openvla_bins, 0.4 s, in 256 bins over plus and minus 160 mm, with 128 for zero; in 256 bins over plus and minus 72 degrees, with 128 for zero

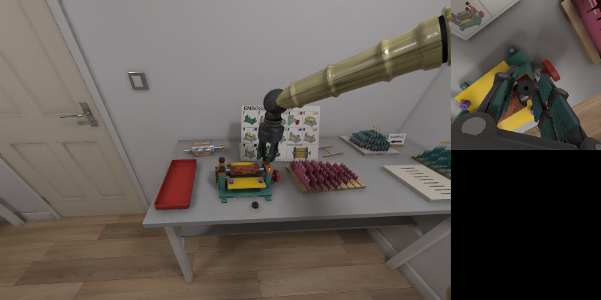R 174 28 644, 0 83 55, 65 42 -63, 34. Base. Camera 510, 0 -83 -55

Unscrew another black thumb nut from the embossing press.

128 128 127 128 154 146 0 128 128 128
